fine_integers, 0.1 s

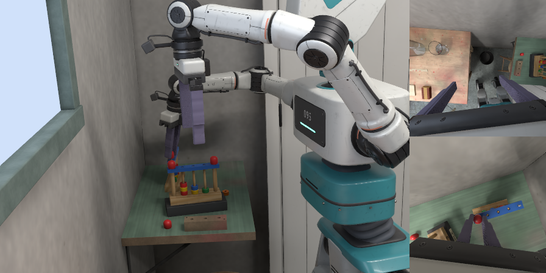R 443 -557 145, 16 -13 -98, -64 -77 0, 25. L 474 121 415, 0 0 -100, 0 -100 0, 128. Base. Camera 674 1291 750, -18 -94 -28, -98 21 -6
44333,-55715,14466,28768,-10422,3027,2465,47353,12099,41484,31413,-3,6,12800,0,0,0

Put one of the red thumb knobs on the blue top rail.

44336,-55716,14083,28769,-10424,3049,84,47353,12108,41479,31413,-2,4,12800,-9,1,0
